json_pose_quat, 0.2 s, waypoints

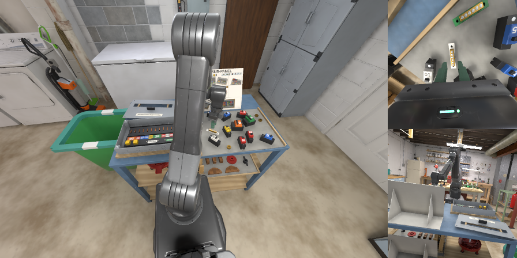R 446 -242 83, -1 0 -100, 80 -59 -1, 25. Camera -91 -15 667, 66 -12 -74, -18 -98 0
{"arm": {"position": [0.446, -0.242, 0.083], "rotation": [0.002, -0.893, -0.451, 0.004], "gripper": 0.025}}

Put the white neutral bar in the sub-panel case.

{"arm": {"position": [0.446, -0.242, 0.056], "rotation": [0.001, -0.893, -0.451, 0.004]}}
